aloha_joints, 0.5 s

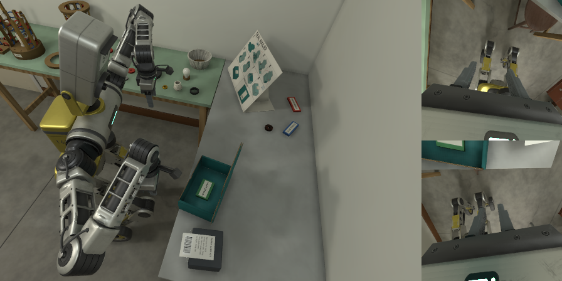R joints 104 69 -68 126 -64 114 64, 301 -269 199, 0 0 -100, 0 -100 0, 26. L joints 148 41 -101 127 -39 88 81, 240 121 240, 0 0 -100, 0 -100 0, 63. Torso joints 270. Base. Camera 440 -611 907, 6 61 -79, 100 -1 7
[2.583, 0.717, -1.770, 2.216, -0.683, 1.540, 1.406, 0.57, 1.815, 1.197, -1.191, 2.191, -1.111, 1.996, 1.117, 0.24, 0.270, 0.000, 0.000, 0.000]

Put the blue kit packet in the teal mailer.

[2.583, 0.717, -1.770, 2.216, -0.682, 1.540, 1.407, 0.57, 1.815, 1.195, -1.191, 2.192, -1.112, 1.996, 1.120, 0.24, 0.270, -0.008, -0.001, 0.296]
